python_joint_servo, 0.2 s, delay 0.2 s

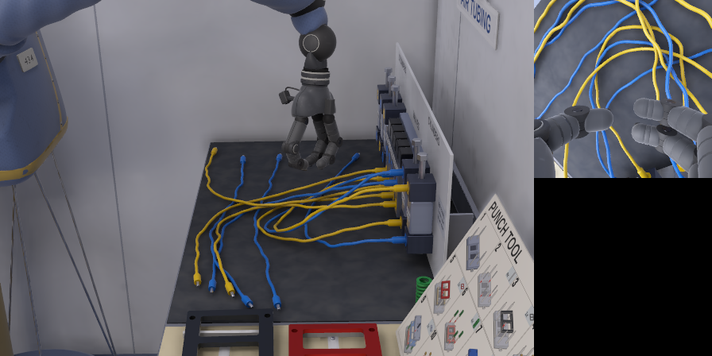R joints 120 24 -128 99 -73 23 106, 778 -200 146, -8 -17 -98, 62 76 -18, 20, tips 0 -22 159, 15 20 160, -15 21 160. Torso joints 649. Base. Camera 774 -1792 821, -5 91 -40, 100 4 -3
arm.servo_j([2.086, 0.424, -2.241, 1.725, -1.268, 0.400, 1.842])
arm.gripper.move(0.020)
arm.move_thumb(0.000, -0.022, 0.159)
arm.move_index(0.015, 0.020, 0.160)
arm.move_middle(-0.015, 0.021, 0.160)
torso.move(0.649)
base.move(0.000, 0.000, 0.000)

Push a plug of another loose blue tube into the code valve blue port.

arm.servo_j([2.080, 0.614, -2.228, 1.805, -1.262, 0.329, 2.058])
arm.gripper.move(0.021)
arm.move_thumb(0.000, -0.023, 0.158)
